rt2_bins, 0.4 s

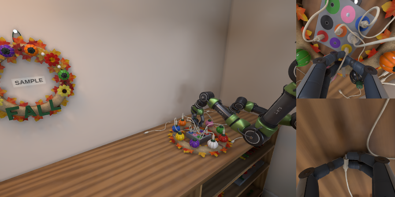R 543 -92 -2, 4 0 -100, -97 25 -4, 5, tips 0 -12 127, 12 10 129, -12 11 130. L 595 221 80, -3 -16 -99, 91 41 -10, 0, tips 0 3 143, 12 -8 146, -12 1 145. Base. Camera -90 1071 630, 81 -50 -31, -53 -85 -3

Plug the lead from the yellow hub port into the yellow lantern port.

0 128 128 128 128 128 128 255 128 128 128 128 128 128 128 127 128 126 127 127 127 129 128 255 128 129 129 128 128 128 128 128 128 128 128 128
